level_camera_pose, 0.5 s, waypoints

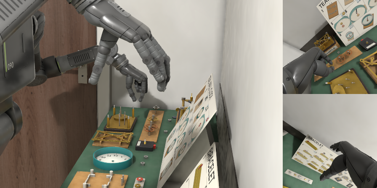R -19 186 715, 0 100 0, 99 0 -13, 96, tips 15 -12 123, 21 106 124, 4 106 125, -13 107 122, -28 104 102. L -5 495 1615, 6 100 -1, -99 6 13, 1, tips 15 -35 124, 16 -58 126, 6 -43 73, -10 -40 64, -22 -39 58. Base. Camera 621, 1 28 96, 100 -2 0
R495547429500600500599500487096t500500500i500500500m500500500r500500500l500500500 L499624654506600499401506513001t500500500i500500500m500500500r500500500l500500500 B500500500

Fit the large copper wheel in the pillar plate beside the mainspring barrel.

R496547429500600500599500487096 L512634645506600499401506513009t500505500i499495499m500500502r500500502l500500502
